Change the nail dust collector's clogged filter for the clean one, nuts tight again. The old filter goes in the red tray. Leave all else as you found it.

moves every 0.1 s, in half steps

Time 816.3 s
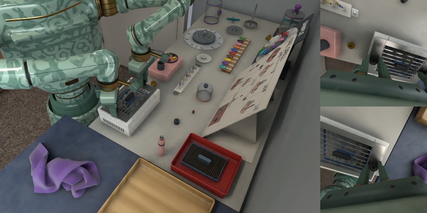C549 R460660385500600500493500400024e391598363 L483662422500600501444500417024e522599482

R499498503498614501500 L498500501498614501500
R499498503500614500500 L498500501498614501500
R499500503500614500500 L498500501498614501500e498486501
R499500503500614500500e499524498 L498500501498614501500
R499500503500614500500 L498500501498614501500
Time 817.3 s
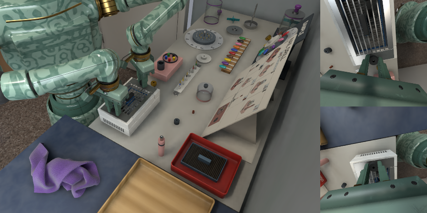C549 R460660385500600500418500557024e391608361 L483662422500600500457500590024e521591482

R500500504500614500500 L498500501498614501500e497482497
R502500504500604500511e501528508 L500500500498604501511
R502500504500562500500 L500500500498562501500
R501500502500510500500 L500500500500510500500
R500500500500450500500 L500500500500452500500
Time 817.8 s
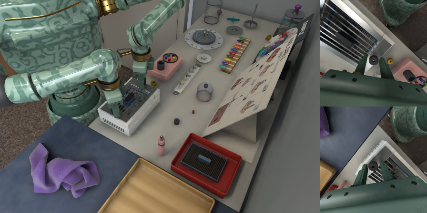C549 R460660386500600500456500590035e392613363 L483662422500600500507500600035e520588481

R498498501500410500500 L498498501500410500500
R498498501500392500500 L498498501502392499500
R498498501500388500500 L498498501502386499500
R498500501502388499500 L500500500500388500500
R500498500502388499500 L501500502500388500500
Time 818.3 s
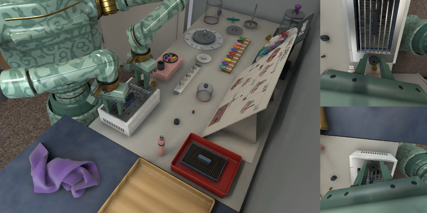C549 R460660386500600500401500512035e391607362 L483662422500600500420500560035e521592482

R500498500500390500500 L501498502502390499500
R498498501500390500500 L498498501502390499500
R498498501500388500500 L498500501500388500500e500506500
R500498500500390500500 L498500501500390500500
R501500502500390500500 L501498502502390499500
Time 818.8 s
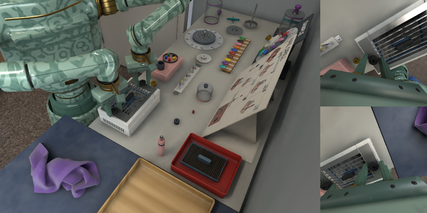C549 R460660386500600500437500422035e391601363 L482662422500600500407500464035e522595482

R500500500502388499500e500492500 L501500502502388499500
R498498501502388499500 L500500500502386499500
R498498501500388500500 L498498501500388500500
R498498501500388500500 L498498501500388500500
R501498502500388500500 L499500503502390499500
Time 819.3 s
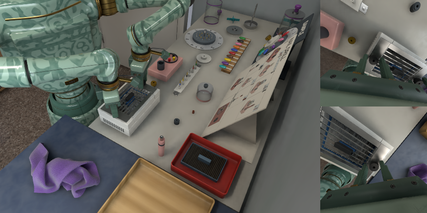C549 R460660386500600500535500406035e391597363 L483662422500600500483500401035e522600483

R500500500500390500500 L500500500502390499500
R500498500500390500500 L500498500502388499500e503510501
R498498501502388499500 L500498500500388500500
R498498501502396499494 L498498501500396500494
R499498498500432500500 L498500501502430499500
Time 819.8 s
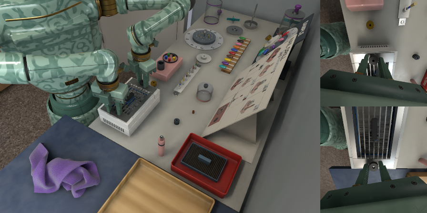C549 R460660386501600500597500475029e391594364 L483662422500600500572500431029e523604483

R500500500500468500494 L499500503502468499494
hold
R498500501500498500494 L500500500500500500494
hold
L500500500500500500494
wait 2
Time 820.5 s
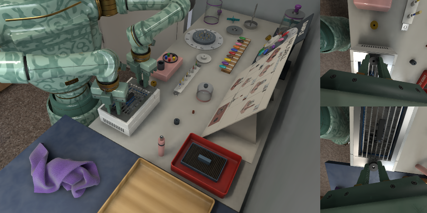C549 R460660386501600500599500483023e392593364 L483662422500600501577500436024e523604482

R499500503500548500500 L500500500498546501500
R499500503500594500500 L500500500498594501500
R499500503500614500500 L500500500498614501500e499480503
R499500503500614500500e501518497 L500500500497614499500
R499500503500616500500 L500500500497614499500
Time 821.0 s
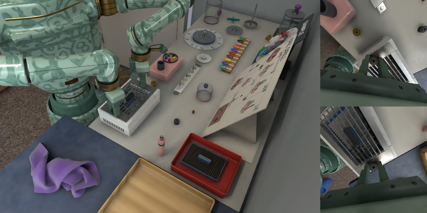C549 R460660386501600500553500415023e391596363 L483662422500600500503500400024e522601482

R499500503500616500500 L500500500499614498500
R499500503500614500500 L498500501498614501500
R499500503500614500500 L498500501498614501500
R499500503500616500500 L498500501498616501500e497482499
R499500503500614500500 L498500501498612501500
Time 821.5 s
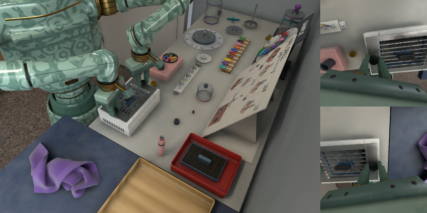C549 R460660385501600500453501412023e391599362 L483662422500600501415501448024e522597482

R499500503500616500500 L498500501498614501500
R499500503500614500500 L498500501498614501500
R499500503500616500500e502526499 L498500501498614501500
R499500503500614500500 L498500501498614501500
R499500503500616500500 L498500501498616501500e495480498
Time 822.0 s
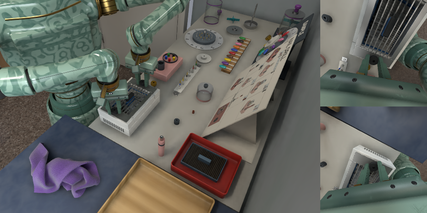C549 R460660385501600500400501497023e391605362 L483662422501600501412500548024e521594482

R500500504500616500500 L498500501498614501500
R500500504500614500500 L498500501498614501500
R500500504500616500500 L497500499498614501500
R500500504500616500500 L497500499498616501500
R502500504500606500512 L497500499498606501511
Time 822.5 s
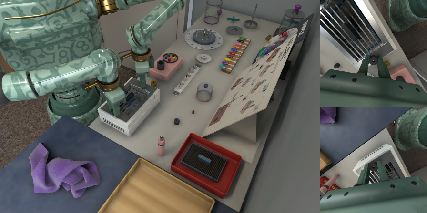C549 R460660385500600500447500585023e391610362 L483662422500600500497500600024e521590481

R502500504500562500500 L497500499498562501500
R499500503502508499500 L497500499500508500500
R498500501502452499500 L498500501500450500500
R498500501500412500500e501488497 L498500501500410500500e502506504
R500498500500392500500 L498500501500390500500
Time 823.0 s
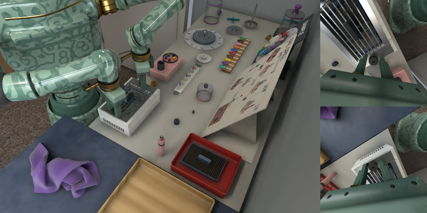C549 R460661386500600500434500575035e391610362 L483662422500600500480500598035e521590481

R500498500500388500500 L500498500500388500500
R500498500500388500500 L500498500500388500500
R498498501500390500500 L500500500500388500500
R500498500502390499500 L500498500500390500500
R500498500502388499500 L500498500500388500500e500508500
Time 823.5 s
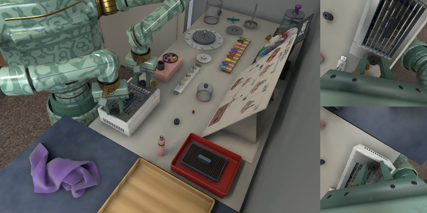C549 R460661386500600501404500472035e391604362 L483662422500600500403500524035e521594482

R498498501500390500500 L499500503500390500500
R498498501500390500500e500486500 L499500503500390500500
R498500501500390500500 L499500503502388499500
R500500500500388500500 L500498500502388499500
R500496500502388499500 L500498500500390500500e500508500
